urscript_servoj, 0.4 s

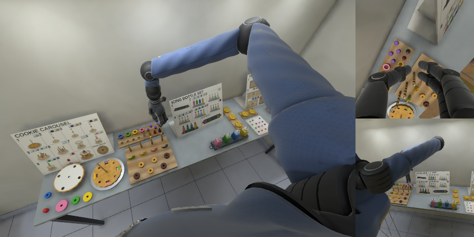R joints 92 24 -111 103 -70 -2 -47, 712 -44 180, -1 0 -100, -81 -58 1, 15, tips 0 -19 177, 15 18 178, -15 18 178. Torso joints 879. Base. Head -15 50. Camera 140 -18 890, 61 -17 -77, -26 -97 0
servoj([1.6076, 0.4193, -1.9350, 1.8016, -1.2248, -0.0434, -0.8226])
rq_move(230)
set_thumb([0.000, -0.019, 0.177])
set_index([0.015, 0.018, 0.178])
set_middle([-0.015, 0.018, 0.178])
set_torso([0.879])
set_base([0.000, 0.000, 0.0000])
set_head([-0.2600, 0.8734])

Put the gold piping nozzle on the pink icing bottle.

servoj([1.5238, 0.2669, -1.9547, 1.6260, -1.1720, -0.0738, -0.8935])
rq_move(231)
set_index([0.015, 0.017, 0.178])
set_torso([0.871])
set_head([-0.2574, 0.8738])
